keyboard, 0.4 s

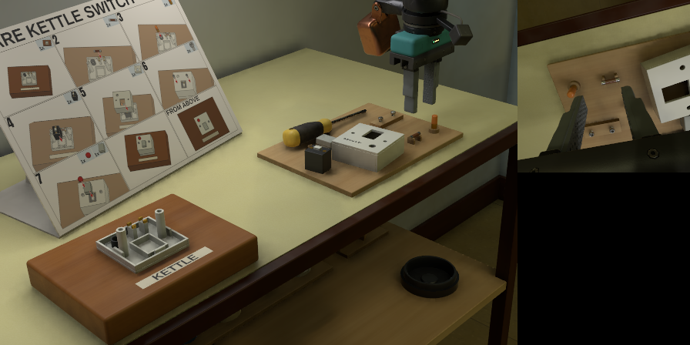R 243 496 1203, 0 100 0, -73 0 -69, 40. Camera 577, -2 46 89, 100 5 0

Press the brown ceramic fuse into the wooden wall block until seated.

> a7 f26 s6
